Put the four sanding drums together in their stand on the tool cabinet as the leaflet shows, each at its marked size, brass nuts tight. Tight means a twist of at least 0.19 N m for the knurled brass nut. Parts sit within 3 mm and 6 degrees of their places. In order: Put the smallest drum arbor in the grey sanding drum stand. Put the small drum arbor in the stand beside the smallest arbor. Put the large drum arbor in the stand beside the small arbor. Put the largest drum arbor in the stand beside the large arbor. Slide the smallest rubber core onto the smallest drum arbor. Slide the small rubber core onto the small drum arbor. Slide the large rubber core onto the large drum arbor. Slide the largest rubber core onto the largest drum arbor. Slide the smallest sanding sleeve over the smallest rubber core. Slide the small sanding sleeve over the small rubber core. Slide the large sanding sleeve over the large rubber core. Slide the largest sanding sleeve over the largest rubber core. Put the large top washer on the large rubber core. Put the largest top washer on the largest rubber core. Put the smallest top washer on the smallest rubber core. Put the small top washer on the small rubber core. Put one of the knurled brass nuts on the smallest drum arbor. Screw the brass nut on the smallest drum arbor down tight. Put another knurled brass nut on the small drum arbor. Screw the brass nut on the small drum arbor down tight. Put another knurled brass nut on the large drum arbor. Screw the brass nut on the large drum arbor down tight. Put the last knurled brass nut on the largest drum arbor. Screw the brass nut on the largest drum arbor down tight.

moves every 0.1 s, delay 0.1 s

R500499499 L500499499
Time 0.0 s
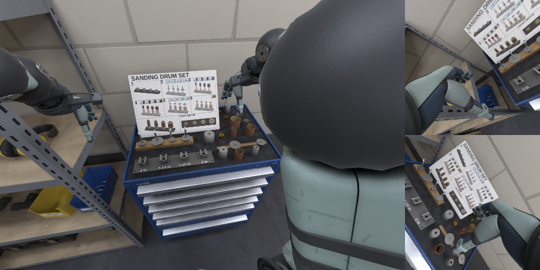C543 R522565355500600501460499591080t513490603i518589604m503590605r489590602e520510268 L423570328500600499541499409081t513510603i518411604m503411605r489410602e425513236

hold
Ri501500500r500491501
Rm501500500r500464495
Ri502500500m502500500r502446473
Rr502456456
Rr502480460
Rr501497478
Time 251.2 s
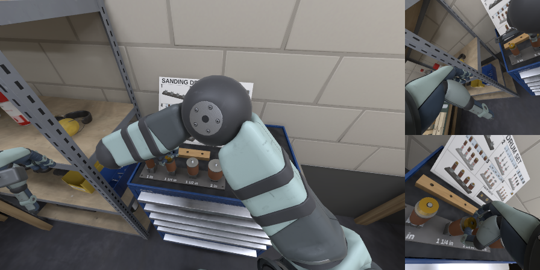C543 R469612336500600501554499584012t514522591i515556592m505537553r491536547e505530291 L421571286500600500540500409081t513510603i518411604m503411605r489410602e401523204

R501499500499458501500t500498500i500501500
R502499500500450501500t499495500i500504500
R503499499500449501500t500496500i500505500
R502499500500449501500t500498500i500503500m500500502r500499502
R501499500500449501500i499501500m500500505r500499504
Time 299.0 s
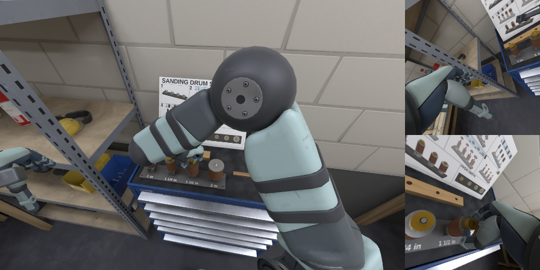C543 R490611333501600500566500575019t514517591i514560592m506538553r492535548e516520289 L421570286500600501540500409081t513510603i518411604m503411605r489410602e401522205

R501500500500449501500m499500505r500499505
R501499500500449501500m499500504
R502499500500449501500
R502499500500450501500
R502500500500451500500e566520525
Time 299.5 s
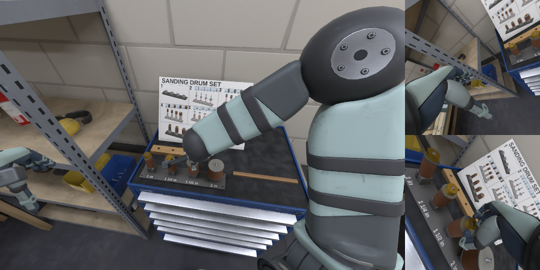C543 R490611333500600500474500597019t514517590i514562591m505536562r492534555e542515292 L420571287500600500540500409081t513510603i518411604m503411605r489410602e401523205

R502500501500451500500
R501500501500450500500
R500500500500449501500
R500500499500448501500
R500499499500448500500
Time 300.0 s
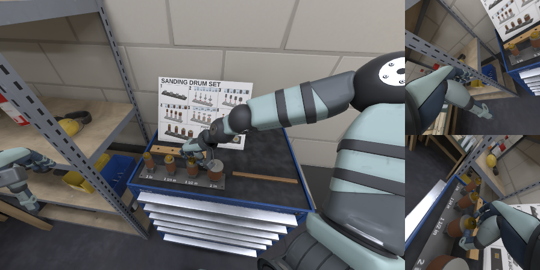C543 R490612333500600500407500536019t514517590i514562591m505536562r492533555e569527303 L420571286500600500540500409081t513510603i518411604m503411605r489410602e400523204

R500499499500449500500
R499499499500449501500
R499500498500449501500
R500500498500449500500
R500500498500449500500
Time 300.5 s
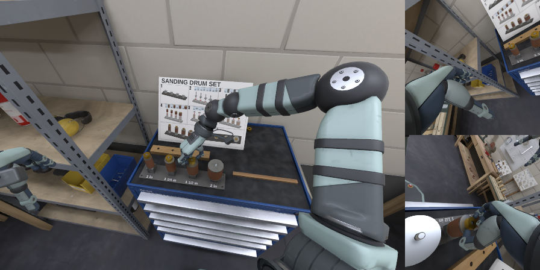C544 R490612333500600500424500434019t514517590i514562591m505536562r492533555e555532311 L420571286500600500540500409081t513510603i518411604m503411605r489410602e401523204

R500499498500451500500
R500499498500469500500
R501500498500489500500
R502500498
hold
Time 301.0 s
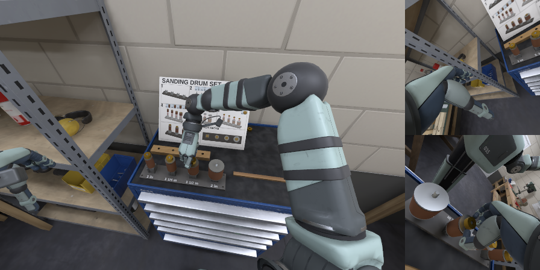C543 R490612333500600501473500404019t514517590i514562591m505536562r492533555e542533312 L421571286500600500540500409081t513510603i518411604m503411605r489410602e402522204

hold
hold
R500499500t500503500i500497500
Rt501505500i501495500
hold
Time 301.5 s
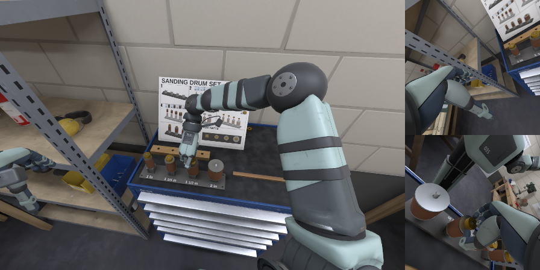C543 R490612333500600501472500404018t514518590i514561591m505536562r492533555e541533312 L421571286500600500540500409081t513510603i518411604m503411605r489410602e401523204

Ri500495500
Rt500502500i500501500
Rt500499500i499500500
Rt500501499i501496499
R501500499500503500500t500505498i501491497m501500497r500500498
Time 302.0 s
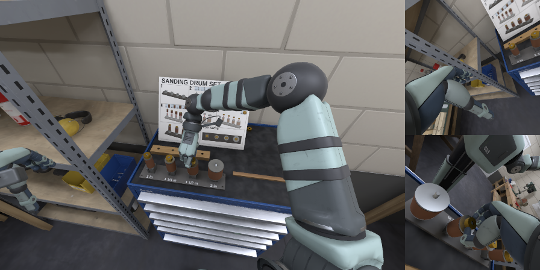C543 R490612333500600501472500404013t514522590i514558592m505536562r492533555e541533312 L421571286500600500540500409081t513510603i518411604m503411605r489410602e401523204

R501500499500522500500t501508497i502489496
R502499500500541500500r500500497
R503499500500549500500t501510497i502490497m500500497
R503499499500551500500r500500498
R502499499500552500500i501490496m500500497r500500498
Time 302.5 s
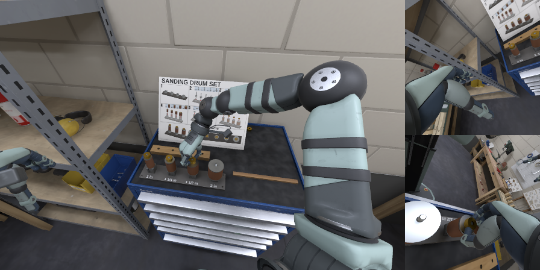C544 R490612333500600500422500437010t514523590i515555591m506536558r492534552e555532311 L420571286500600500540500409081t513510603i518411604m503411605r489410602e401523204

R501500499500552499500t502510496m500500497r500500498
R501500499500551499500
R501500499501551500500m500500498r500500498e511491487
R501500499501551500500
R501500499500551499500
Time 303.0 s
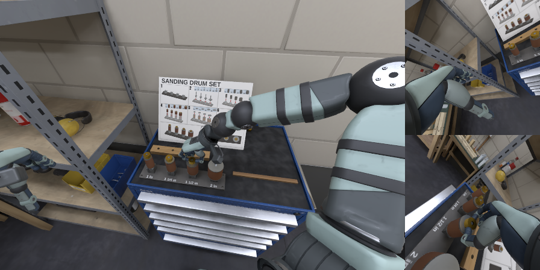C543 R490612333500600500408500539010t514523590i514555592m506536554r492534549e569526302 L420571286500600500540500409081t513510603i518411604m503411605r489410602e401523204

R501500499500551499500m500501499r500501499e461476486
R501500499501552500500e455485494
R500500499501552500500e447490497
R500499499500551500500
R500499499500552500500r499501499
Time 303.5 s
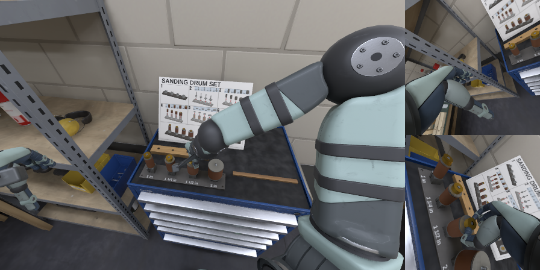C543 R490612333500600500481500598011t514523590i514555592m506537553r492535548e543517296 L420571287500600500540500409081t513510603i518411604m503411605r489410602e401522205

R500500499500552500500
R500500499500552500500
R500500499500552500500
R501500499500552500500
R501500499499552500500e459521495
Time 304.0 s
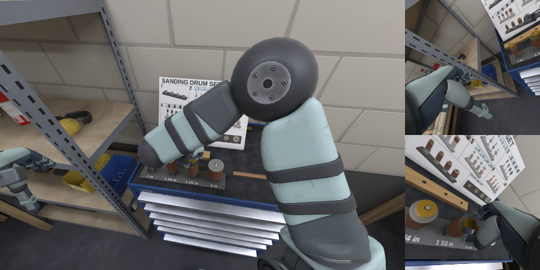C543 R490612333500600501563499577011t514523591i514555592m506537553r491535547e520520292 L420571287500600500540500409081t513510603i518411604m503411605r489410602e401523205

R501500499499553500500
R500500499500549500500
R500500499500530500500
hold
R501500499499501501500
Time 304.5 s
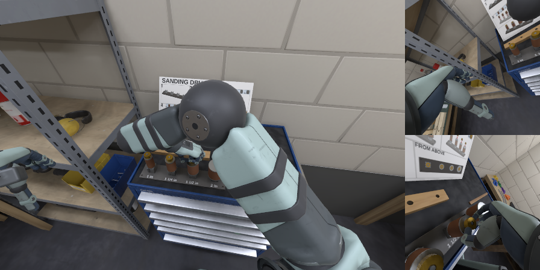C543 R490611333501600501599499512011t514523591i514555592m506537553r491535547e504532291 L421571286500600500540500409081t513510603i518411604m503411605r489410602e402522204

hold
hold
R501500500500499500500t502508497i501492497r500501500
R502500500500498500500t501503499i501497499r500501500
Rt500499500i500501500r500499500
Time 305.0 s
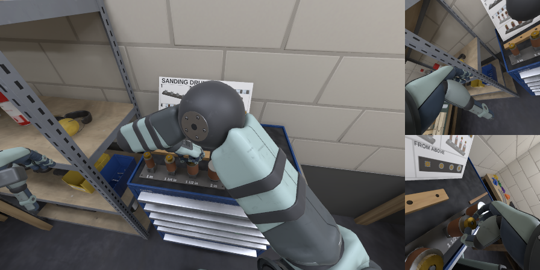C543 R490611333500600500599500513011t514523591i514555592m506537553r491536547e503532292 L421571286500600500540500409081t513510603i518411604m503411605r489410602e401522204

R501500500500496500500r500499500
R501500500500478500500t500499500e509486493
R502500499500459501500t500498500i500501500
R503499498500451501500t499496500i499503500
R502499498500449501500t499494501i499505500m500499503r500499502
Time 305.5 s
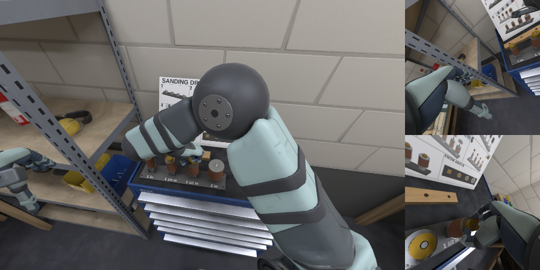C543 R490612333500600500585500553014t514521591i514557592m506537553r491535547e509526289 L421571286500600500540500409081t513510603i518411604m503411605r489410602e402522204

R501499499500449501500t500497500m500500505r500499504
R501499500500449501500m500500505r501498505
R501499501500449501500m500500505r501499505
R502500501500449500500m500500504r500500504
R502500500500449500500t500501500m500500503r500501503
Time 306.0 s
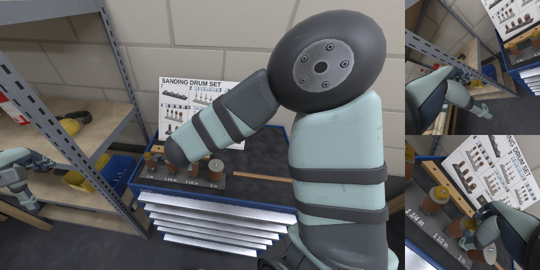C543 R490612333500600500503500600020t514517591i514562592m506537560r492533553e529515288 L420571287500600500540500409081t513510603i518411604m503411605r489410602e401523205

R502499499500450501500m500500502
R502499500500451501500
R502500501500451500500r500500501
R501500500500450500500e549529520
R500500499500449501500
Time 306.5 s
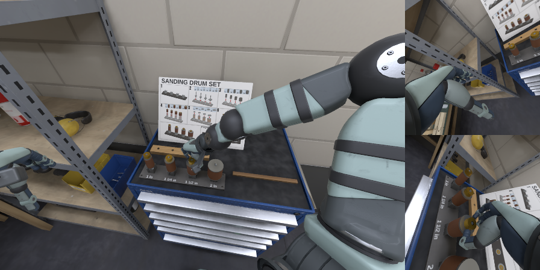C543 R490612333500600500415500553019t514518591i514562592m506537562r492534555e565523301 L420571287500600500540500409081t513510603i518411604m503411605r489410602e401523204

R500499500500448501500
R500499500500448500500
R500500499500449500500
R499500498500449501500
R499500498500449501500
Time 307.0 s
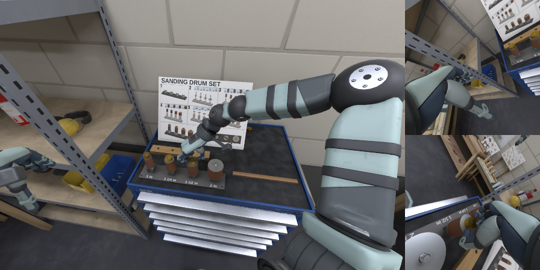C543 R490612333500600500405500468019t514518591i514562592m506537562r492534556e566530307 L420570286500600500540500409081t513510603i518411604m503411605r489410602e401522204

R500500498500449500500
R500499498500449500500
R500499498500451500500
R500500498500468500500
hold
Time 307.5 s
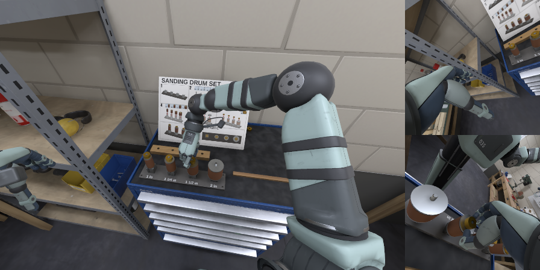C544 R490612333500600500471500404019t514518591i514562592m506537562r492534556e542533312 L421570286500600500541500409081t513510603i518411604m503411605r489410602e402522204

hold
hold
R502499499500500500500
hold
Rt500503500i500496500
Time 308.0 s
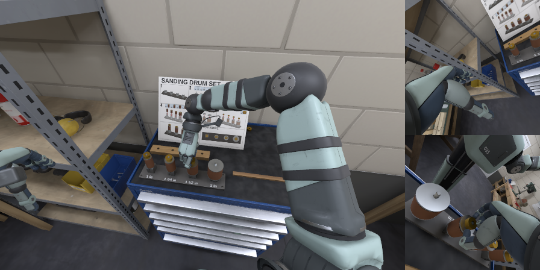C543 R490611333500600500473500404019t514518591i514562592m506537562r492534556e541533312 L420570286500600500540500409081t513510603i518411604m503411605r489410602e401522204

R501500498t501505500i501495500
Ri501495500
Ri501495500
R501499500t500498500i500499500
Rt499501498i500496498r500500499
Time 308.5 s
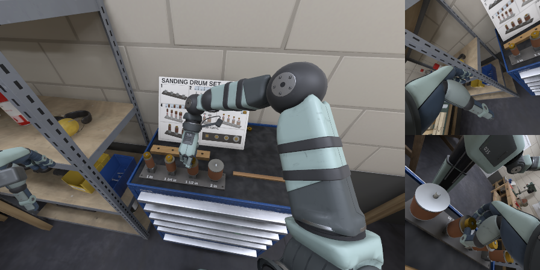C543 R490612333500600500473500404013t514521591i515556592m506537562r492534556e541533312 L421570286500600500540500409081t513510603i518411604m503411605r489410602e401522204

Rt500505497i501493496m500500497r500500497
Rt501509496i502490495
R501499499500510500500
R501499499500530500500t501510497i502490496m500500497r500500498
R502499499500546500500r500500498
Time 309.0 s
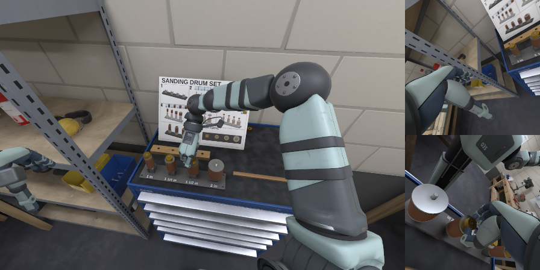C544 R490612333500600500461500408011t514522590i515555591m506537559r492534553e543533312 L421570286500600500540500409081t513510603i518411604m503411605r489410602e401522204

R503499499500551500500t501506498i501492497m500500497r500500498
R502499499500551500500t501503499i500495498m500500497r500500498
R501500499500551499500t501504499i500494498r500500498
R501500499500551499500t502505498i501493498m500500498r500500498
R501499499501551500500t501507497i501492497m500500498r500501498
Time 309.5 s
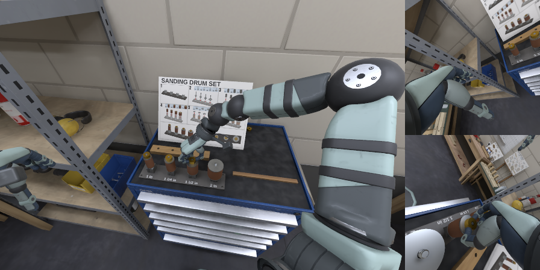C543 R490612333501600500402500480011t514523590i514555591m506537555r492534550e564530307 L420570286500600500540500409081t513510603i518411604m503411605r489410602e401522204

R501499499501551500500t502508497i502491496m500501498
R501499499500551500500i502490496r500501499e488483488
R501500499500551499500t502509496i502489495r500501499
R500500499501551499500e458480489
R500500499501552499500e452489495
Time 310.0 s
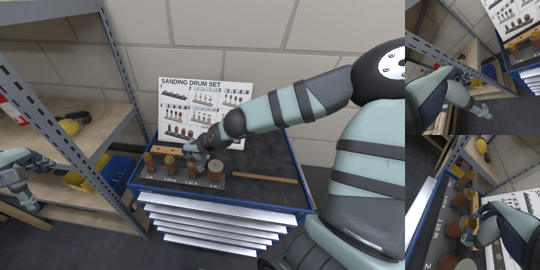C543 R490612333500600500435500576011t515523591i515555591m506538553r492536547e558519298 L420571287500600500540500409081t513510603i518411604m503411605r489410602e401523204

R500499499500552500500
R500499499500551500500e435492487
R500499499501552500500t501508497i502491496
R500499499501552500500t500507497i501492497
R500499499500552500500t501508497i501491496
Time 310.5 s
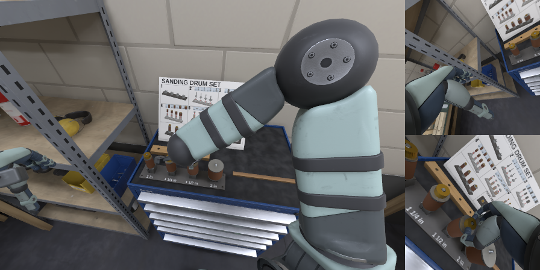C543 R490612333500600500527500596011t514523591i515555592m506538553r492536547e527517292 L420571287500600500541500409081t513510603i518411604m503411605r489410602e401523205

R501500499500552500500t501509496i501490495
R501500499500552500500t502508497i502491496
R501500499500552500500t502509496i502490495e461523496
R501500500500551499500
R500500500500541500500
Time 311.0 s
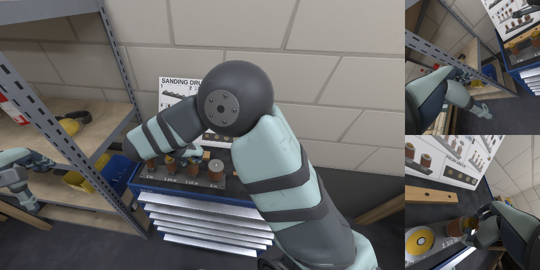C543 R490612333500600501592500539011t514523591i515555592m506538553r492536547e510525290 L421571286500600500540500409081t513510603i518411604m503411605r489410602e401522204

R500500500500521501500
hold
R502500499
Rt501508497i501491497
Rt501504498i501494498
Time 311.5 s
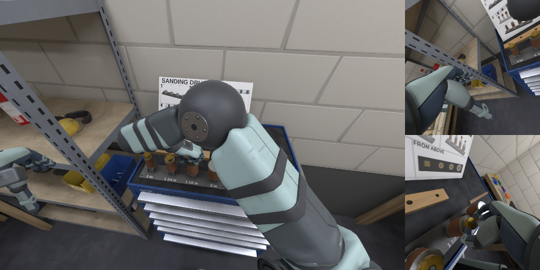C543 R490612333500600501599500512011t514523591i515555591m506538553r492536547e503532291 L421570286500600500540500409081t513510603i518411604m503411605r489410602e401522205

Rt501503499i501496499
R502500500t500501499i500498499
R502500500500499500500t500499500i500500499
R502500500500498500500
R502500499500497500500t500499500i500501500
